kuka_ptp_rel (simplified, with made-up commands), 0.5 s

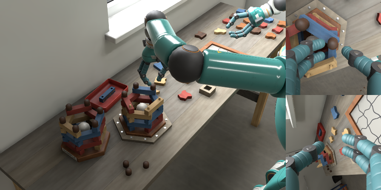R joints 94 88 -103 124 34 -5 -123, 489 -166 199, 56 66 -51, -33 -39 -86, 28, tips 0 -23 146, 12 22 147, -12 22 147. L joints 94 72 -83 91 -80 83 -76, 506 313 179, 1 1 -100, -40 -92 -1, 26, tips 0 22 146, 12 -21 147, -12 -21 147. Torso joints 478. Base. Camera -150 1027 924, 54 -54 -65, -71 -70 0

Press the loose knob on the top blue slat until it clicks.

R: PTP_REL {A1 0.05, A2 0.00, A3 -0.05, A4 -0.03, A5 0.02, A6 0.04, A7 -0.01}
L: PTP_REL {A1 -0.67, A2 -0.31, A3 -0.09, A4 0.01, A5 -0.46, A6 -0.67, A7 0.16}
L: GRIP(25.9)
